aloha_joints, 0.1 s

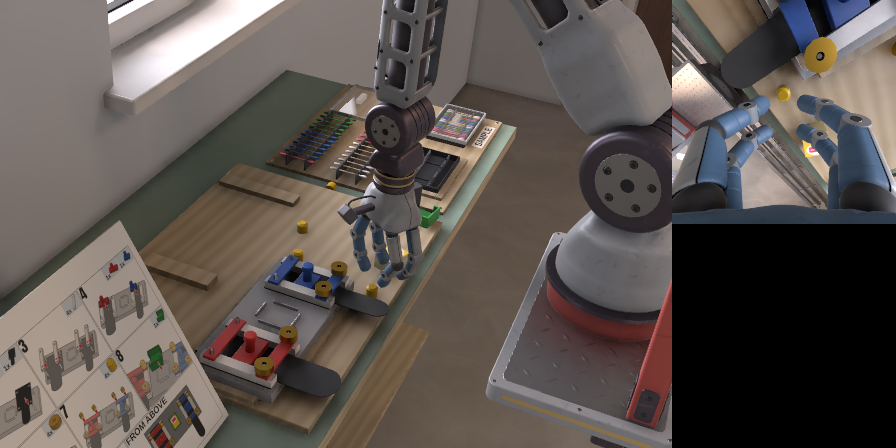R joints 14 39 140 -3 1 20, 588 -82 60, 0 0 -100, 86 -51 0, 28, tips 19 -22 147, 18 22 146, -18 22 147, -18 -22 147. Torso joints 462. Camera 245 1003 899, 30 -77 -56, -91 -40 6
[0.243, 0.679, 2.449, -0.047, 0.015, 0.342, 0.22, 0.019, -0.022, 0.147, 0.018, 0.022, 0.146, -0.018, 0.022, 0.147, -0.018, -0.022, 0.147, 0.462]

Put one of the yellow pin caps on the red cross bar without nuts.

[0.244, 0.698, 2.443, -0.098, -0.002, 0.283, 0.22, 0.019, -0.022, 0.147, 0.018, 0.022, 0.146, -0.018, 0.022, 0.146, -0.018, -0.022, 0.146, 0.462]
